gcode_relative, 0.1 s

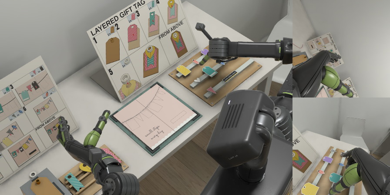R 403 -554 102, 45 -9 -89, -23 -97 -2, 72, tips 15 -12 123, 15 106 124, 6 44 74, -10 41 66, -21 39 60. L 416 129 456, 52 -85 5, -83 -48 27, 96, tips 15 12 123, 21 -106 124, 4 -106 125, -13 -107 122, -28 -104 102. Base. Camera -157 639 1389, 39 -52 -76, -84 -55 -5

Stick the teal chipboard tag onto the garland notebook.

T1 G91 G1 X-1.5 Y-1.7 Z-0.1 A0.1 B0.1 C-0.4 S71.7
